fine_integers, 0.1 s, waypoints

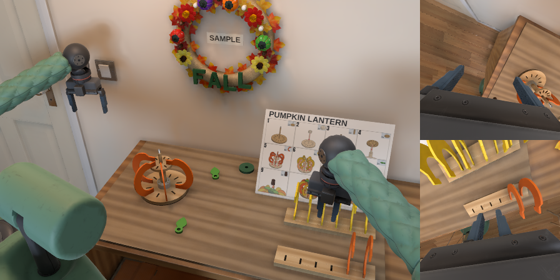R 652 -344 200, 0 0 -100, 14 -99 0, 26. L 639 574 265, 0 0 -100, 42 -91 0, 110. Camera -173 -580 1022, 66 49 -57, 57 -82 -5
65183,-34371,20044,-31308,-2126,18,2618,63911,57381,26519,30627,6827,36,11000

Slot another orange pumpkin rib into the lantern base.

64992,-40983,19887,-31269,-3324,33,2618,63908,57326,26541,30628,6822,34,11000
